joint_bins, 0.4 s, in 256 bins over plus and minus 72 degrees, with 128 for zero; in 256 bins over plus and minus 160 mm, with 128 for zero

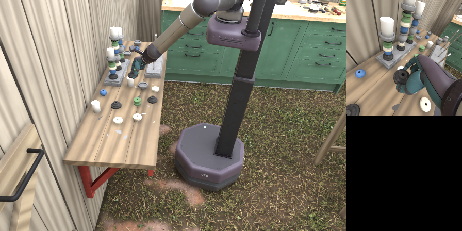R joints -75 82 -41 95 -10 12 143, 515 236 909, 35 21 -91, 51 -86 0, 33, tips 15 13 124, 15 78 126, 6 44 63, -10 41 57, -22 41 51. Torso joints 890. Base. Camera 32 1362 1625, 16 -75 -64, -97 -25 6

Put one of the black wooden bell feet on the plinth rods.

137 114 127 140 130 139 131 48 128 128 128 128 128 128 128 128 128 128 130 127 128 129 128 128 128 128 128
